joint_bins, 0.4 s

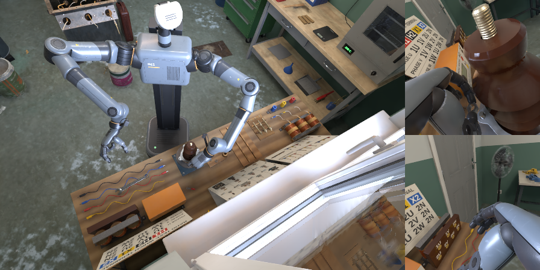R joints 112 82 -114 123 -131 63 -28, 578 -213 324, 55 34 -76, 52 -86 -1, 72, tips 17 2 124, 28 91 125, 6 91 124, -13 40 66. L joints 71 73 -104 92 -39 24 126, 548 183 137, -11 -10 -99, -67 75 0, 4, tips 17 -31 107, 25 -59 109, 6 -45 64, -14 -42 57. Torso joints 743. Base. Camera 987 66 1344, -46 13 -88, 4 99 12

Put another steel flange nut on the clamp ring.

128 128 128 128 128 128 128 191 128 128 128 128 128 128 128 128 128 128 128 128 127 127 127 128 128 128 129 0 128 128 128 128 128 128 128 128 128 128 128 128 128 128 128 128
